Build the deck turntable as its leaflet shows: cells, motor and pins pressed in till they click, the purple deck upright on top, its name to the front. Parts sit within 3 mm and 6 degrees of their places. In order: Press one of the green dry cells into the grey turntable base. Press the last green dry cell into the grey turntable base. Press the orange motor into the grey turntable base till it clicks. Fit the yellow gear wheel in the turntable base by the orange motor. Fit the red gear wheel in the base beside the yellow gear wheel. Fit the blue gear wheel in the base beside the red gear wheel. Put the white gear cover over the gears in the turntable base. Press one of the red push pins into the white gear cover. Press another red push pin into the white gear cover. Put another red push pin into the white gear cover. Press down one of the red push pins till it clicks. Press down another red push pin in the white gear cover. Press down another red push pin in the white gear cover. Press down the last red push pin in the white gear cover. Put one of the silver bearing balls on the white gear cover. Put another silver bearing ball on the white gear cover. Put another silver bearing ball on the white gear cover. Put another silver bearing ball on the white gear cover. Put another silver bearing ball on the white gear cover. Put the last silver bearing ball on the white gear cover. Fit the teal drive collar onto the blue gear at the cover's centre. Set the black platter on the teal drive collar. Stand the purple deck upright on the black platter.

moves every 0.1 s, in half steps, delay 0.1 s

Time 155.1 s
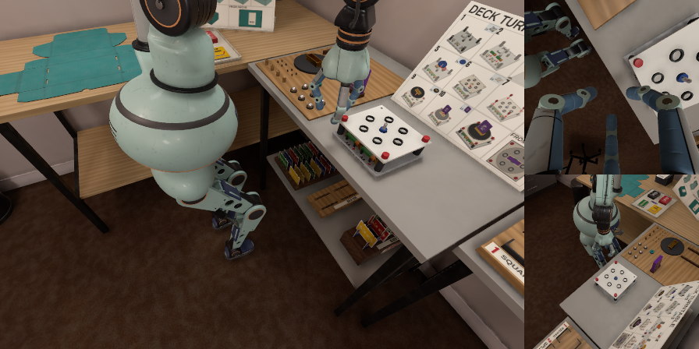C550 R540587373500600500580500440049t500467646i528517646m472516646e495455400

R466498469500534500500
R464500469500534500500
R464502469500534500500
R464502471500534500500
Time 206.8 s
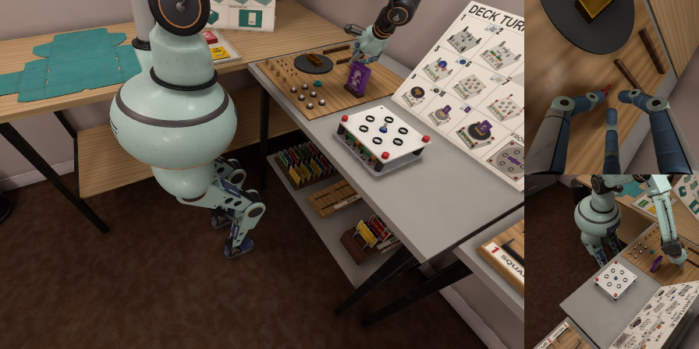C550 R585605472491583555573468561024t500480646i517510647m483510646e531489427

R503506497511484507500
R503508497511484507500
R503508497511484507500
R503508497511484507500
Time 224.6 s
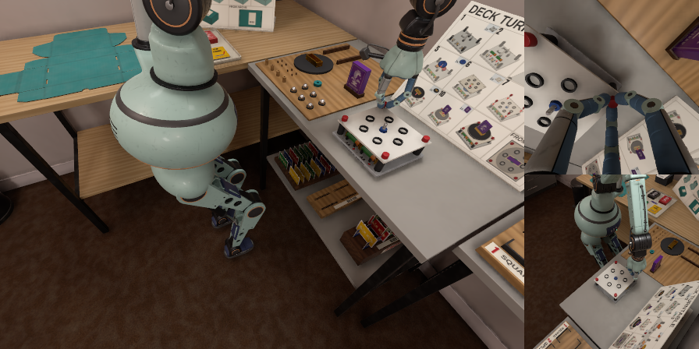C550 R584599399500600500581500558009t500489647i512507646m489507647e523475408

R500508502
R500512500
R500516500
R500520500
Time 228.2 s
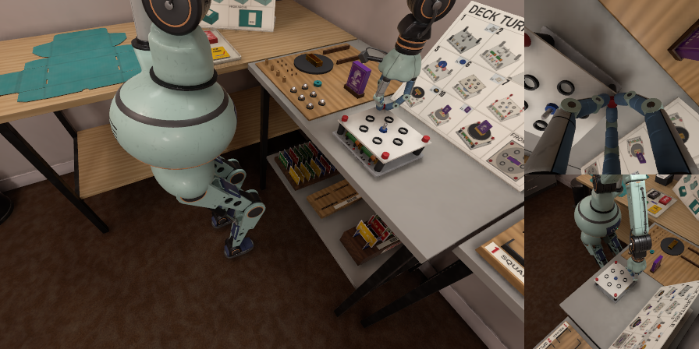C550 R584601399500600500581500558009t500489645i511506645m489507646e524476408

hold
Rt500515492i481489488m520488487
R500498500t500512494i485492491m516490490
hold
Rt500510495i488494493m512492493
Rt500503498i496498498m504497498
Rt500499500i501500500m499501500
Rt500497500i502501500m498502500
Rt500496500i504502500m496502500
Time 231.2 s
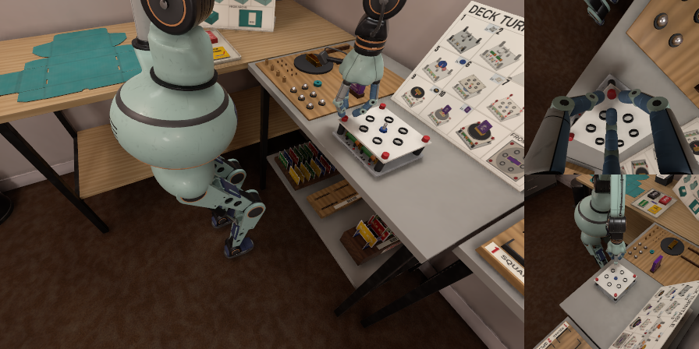C550 R554595385500600500581500558024t500480646i517510646m483510646e506462403

R500522500t500506498i493496497m508496496
R498520501t500499501i502501501m499501501
R500512500t500505498i494497497m506496497
Rt500498501i503502502m496502502
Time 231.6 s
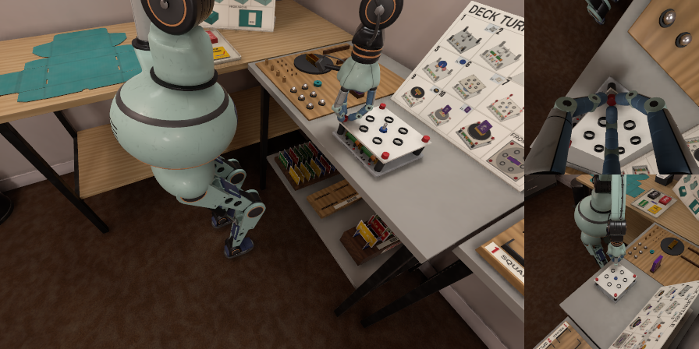C550 R554600385500600499581500558015t500484646i513508645m487507645e509464403

Rt500498501m496502502
Rt500497502m495503503
Rt500503501i498499501m502499501
Rt500505500m504498500
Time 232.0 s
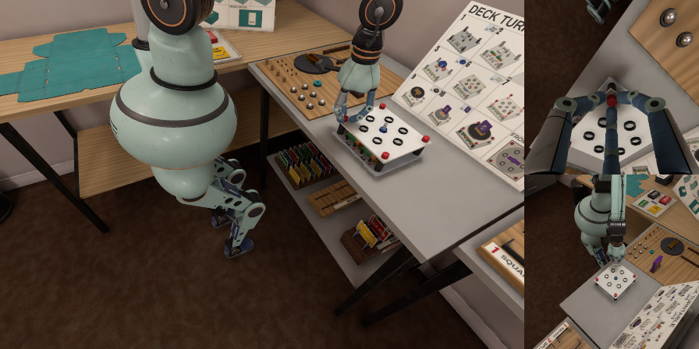C550 R554600385500600499581500558020t500482647i515509646m484509647e510464403

Rt500506499i496498500m506497499
Rt500501500i496497500m505497500
Rt500502499i498499499m502499499
Rt500509496i490494494m510494494
Rt500516491i481489487m518489487
Rt500520489i477486484m523486483
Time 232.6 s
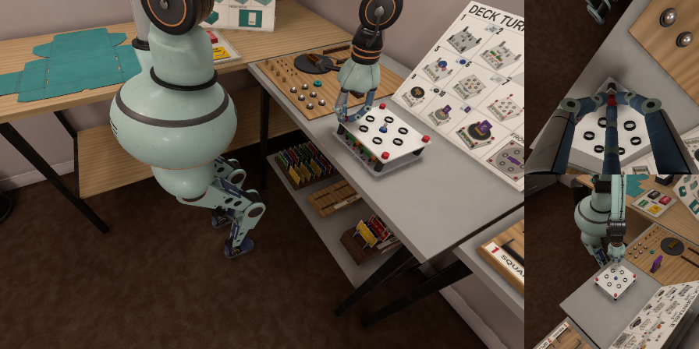C550 R554600385500600499581500558012t500486647i512507647m489507647e510464403

hold
Rm522487484
R500500500i478487484
R500508500
R500516500
hold
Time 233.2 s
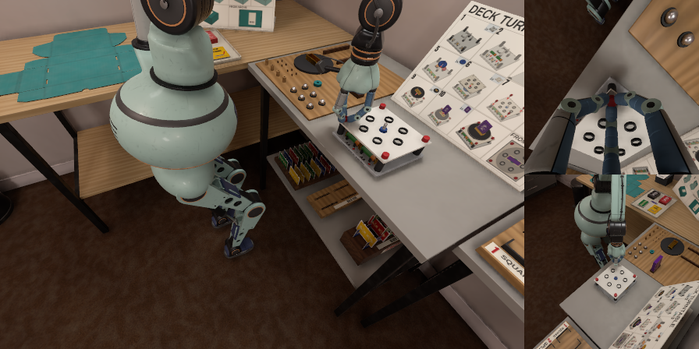C550 R554601385500600499581500558009t500488646i511507646m489506646e510464403

hold
R500504500
R500496500
R500496500
hold
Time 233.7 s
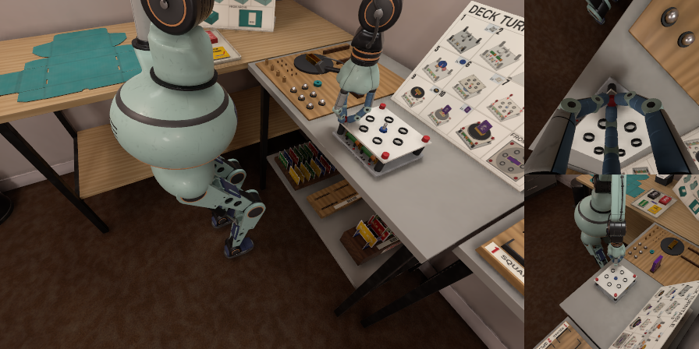C550 R554600385500600499581500558009t500488646i511507646m489506646e510464403

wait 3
R500496500
R500494500
hold
hold
Rt500514493i483490489m518490489
Rt500505498i494496497m506497497
Rt500499500i501500500m499500500
Rt500497500i502502500m497501500
Rt500497499i502501499m498501499
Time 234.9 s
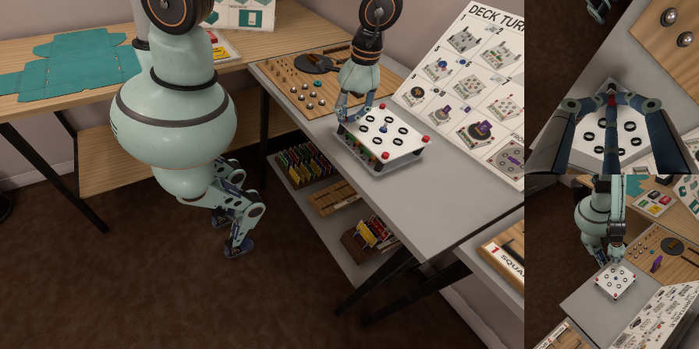C550 R554600385500600499581500558012t500486647i513507646m488506647e510464403

hold
Ri501500500m499501500
Rm498502501
Rt500499501i501501501
R500496500
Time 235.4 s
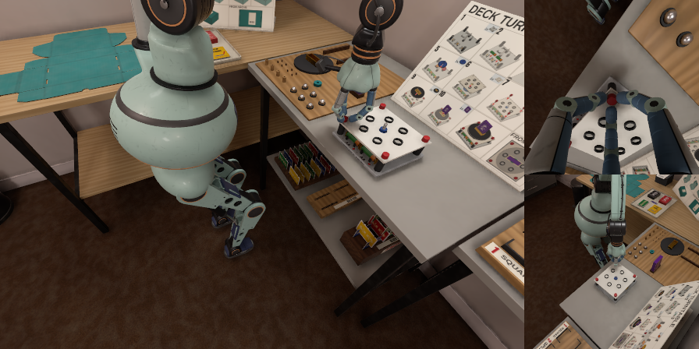C550 R554600385500600499581500558018t500483646i515508646m485508646e510464403

R500490500
R500484500
R500484500
hold
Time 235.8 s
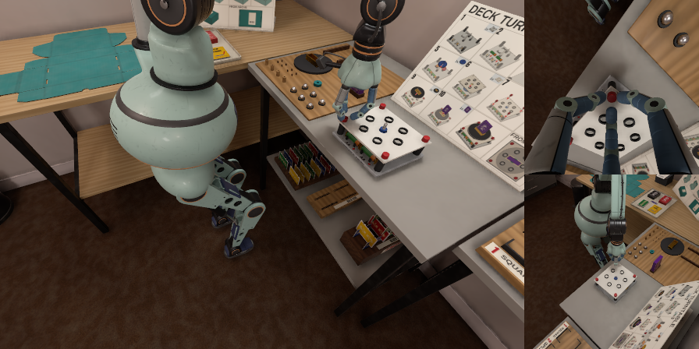C550 R554597385500600499581500558019t500482647i515509646m485509647e508463403

R500498500
hold
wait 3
R500502502
hold
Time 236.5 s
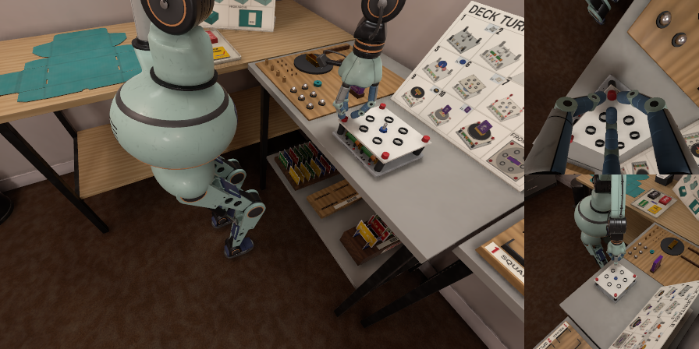C550 R554597385500600499581500558019t500482647i515509646m485509647e507462403

R500502500
hold
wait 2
R504494491t500506500i496497500m504498500
R509488479
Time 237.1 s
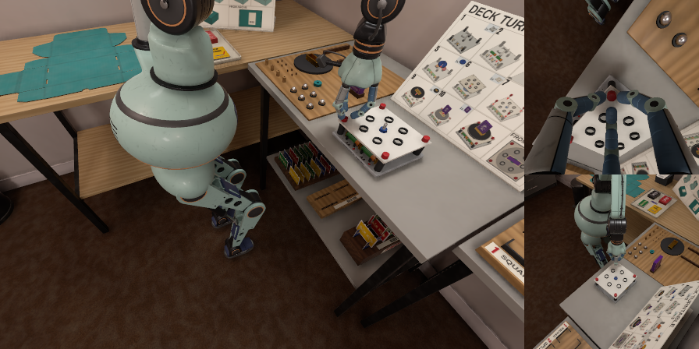C550 R554597385500600499581500558019t500482647i515509646m485509647e508463403

R517486461t500506500i496497500m505497500
R527488447t500506500i495497500m505497500
R531492437t500506500i495498500m505497500
R532494432t500506500i495498500m505497500
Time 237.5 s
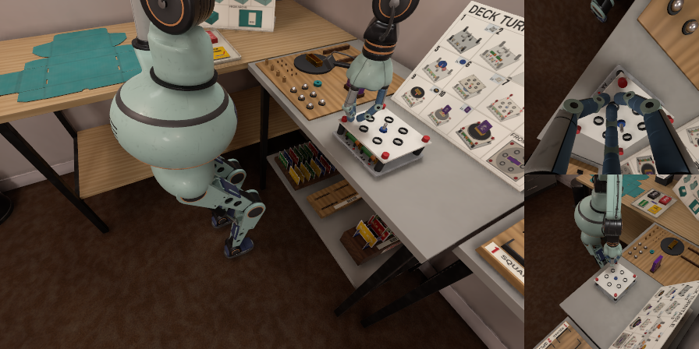C550 R558594377500600500581500558007t500490647i511506647m490506647e508463400

R533496430500500500500i495497500m505497500
R532498432t500504498i496497498m504498498
R532500434t500506497i494496496m507496496
R529504439m506496496
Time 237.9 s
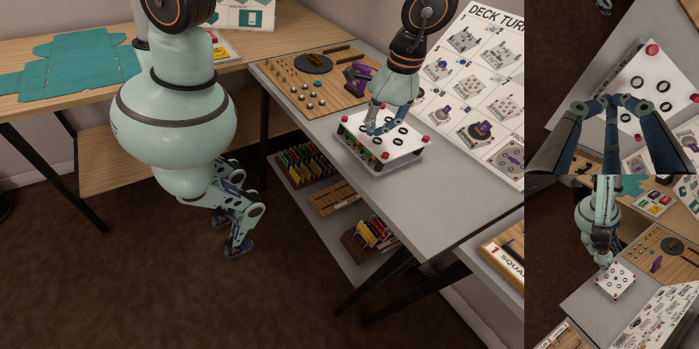C550 R565593362500600500581500558000t500493648i507504648m493504648e513468392

R521508456i494496497m506496497
R513510472
R507506489
hold
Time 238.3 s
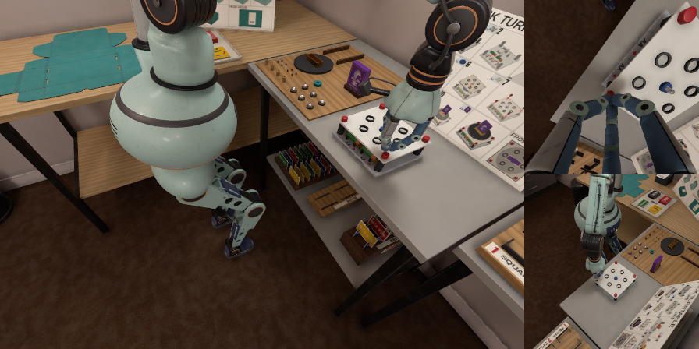C550 R570595352500600500581500558000t500494648i507504647m493504648e517472387

R500500500
hold
R500502500
R500508498
R500514498502500500500t500505497
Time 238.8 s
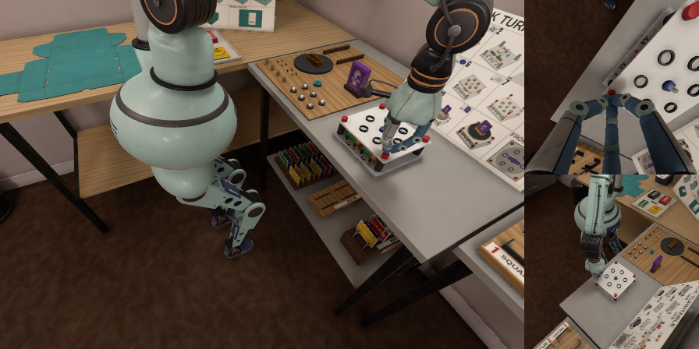C550 R570595352500600500581500558000t500494648i507504647m493504648e517473386

R500516498i494497497
R500516498m506497496
R500516500
R500518500i495497497m505497497
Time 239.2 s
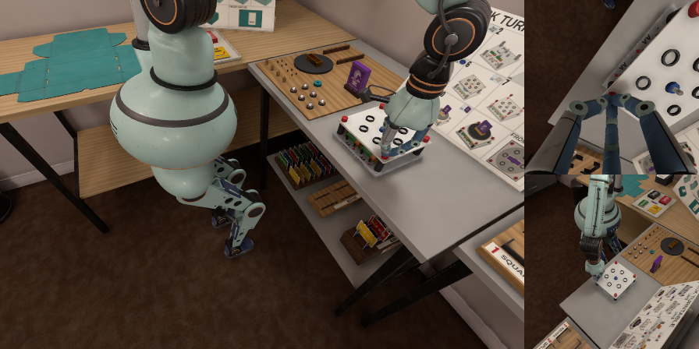C550 R570597351500600501581500558000t500494647i507504647m494504647e518474385

hold
Rm505498498
R498506500t500508496i491496496m509496496
R498498500t500515492i482491489m518491489
R498496500t500521487i475486481m525486481
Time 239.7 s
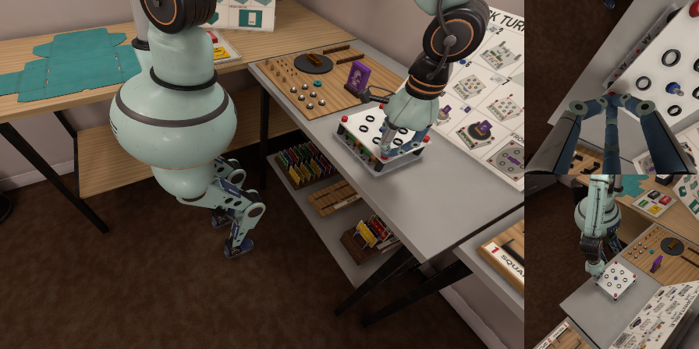C550 R570598351500600501581500558000t500494647i506504647m494504647e518474385

hold
R500498500t500520487i476485481m524485481
hold
hold
hold
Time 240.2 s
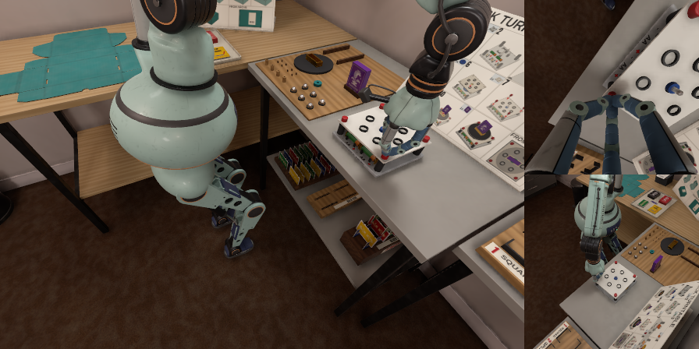C550 R570597351500600501581500558000t500495647i505504646m495504647e518474385

R511484505t500514492i483490488m518490488
R527468515t500507496i491495495m509494495
R559470530t500503498i496498498m504498498
R586482543
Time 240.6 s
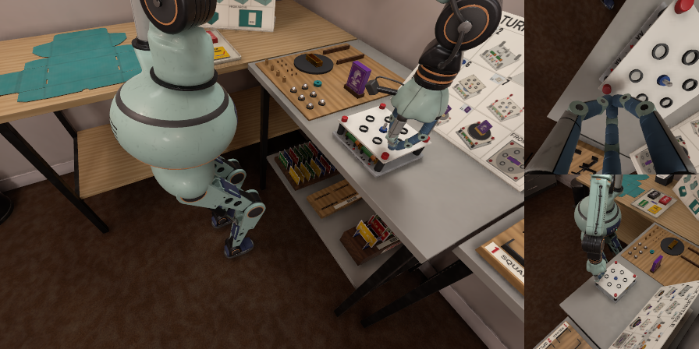C550 R574593353500600500582500558000t500494647i506504647m494504647e518473387

R600498548i496498497
R596508547
R574516536
R550518524499500498500
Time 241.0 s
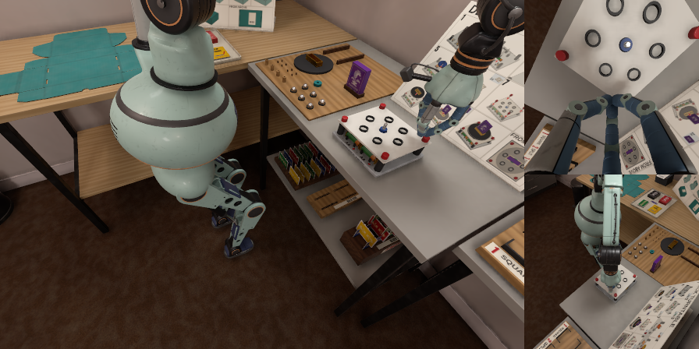C550 R595593363499600500581501558000t500494647i507505647m494505647e527481390

R526512512t500504498
hold
hold
hold
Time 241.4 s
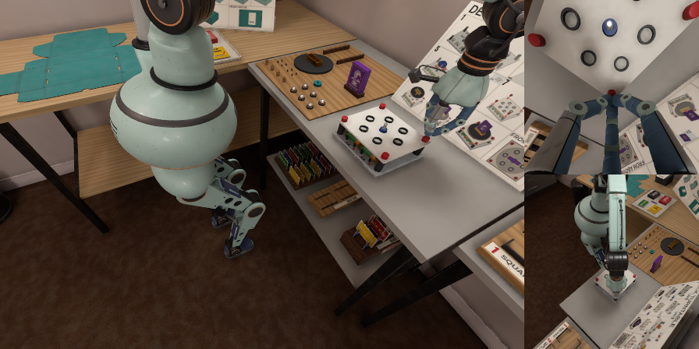C550 R600595365500600499582501558000t500494647i507505647m494505647e531486391

R499508498
R499516496502500500500
R500518498
R500516498m504498497
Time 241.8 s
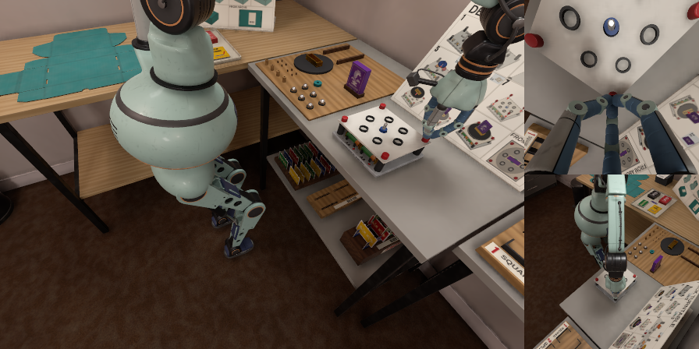C550 R599597365500600500582500558000t500494647i507505647m494505647e531487391

R498516500t500503498
R498518500
R500516500
R498514500
R498504500
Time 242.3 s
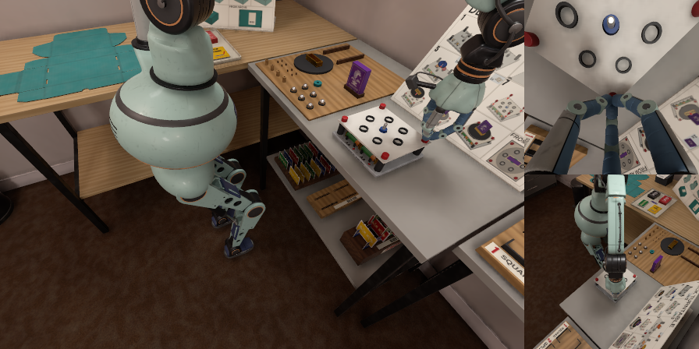C550 R600598365500600500582499558000t500493647i507504646m494504646e532488391

R498496500
R500494500
R500496500i495497498
hold
